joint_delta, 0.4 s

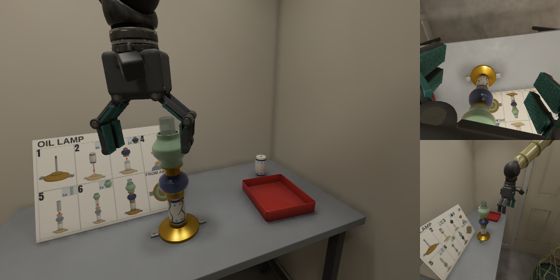R joints 150 -3 30 103 -15 -50 65, 675 57 315, 1 0 -100, 46 89 1, 112. Torso joints 560. Base. Camera 352 82 422, 88 -36 -30, -39 -92 -5

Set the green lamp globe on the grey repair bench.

R490488440389556417580500 B500500500
